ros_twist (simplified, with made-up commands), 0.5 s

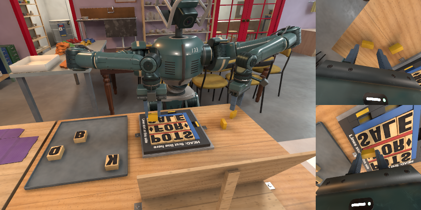R 369 -180 94, 1 0 -100, 13 99 0, 39. L 328 208 69, 0 0 -100, 57 -82 0, 52. Base. Camera 978 -230 482, -86 10 -50, 13 99 -2

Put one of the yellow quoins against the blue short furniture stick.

right_twist: {linear: {x: -0.148, y: 0.034, z: -0.030}, angular: {x: 0.01, y: 0.00, z: 0.25}}
right_gripper: {position: 0.029}
left_twist: {linear: {x: 0.000, y: 0.000, z: 0.000}, angular: {x: 0.00, y: 0.00, z: 0.00}}
left_gripper: {position: 0.052}
cmd_vel: {linear: {x: 0.000, y: 0.000}, angular: {z: 0.000}}
